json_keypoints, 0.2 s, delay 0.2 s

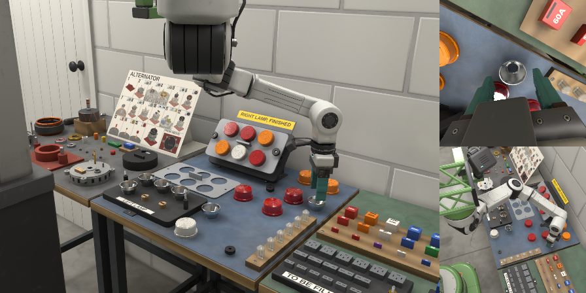R 815 -38 61, 0 0 -100, -79 -62 0, 67. Base. Camera -261 -526 613, 73 59 -35, 63 -78 2
{"arm": {"points": [814.8, -37.6, 181.3, 849.4, -10.9, 61.4, 781.0, -64.5, 61.2]}, "base": [0.0, 0.0, 0.000]}

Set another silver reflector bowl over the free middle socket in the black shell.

{"arm": {"points": [813.9, -37.1, 147.7, 848.5, -10.5, 27.8, 780.1, -64.1, 27.7]}, "base": [0.1, -0.1, 0.000]}
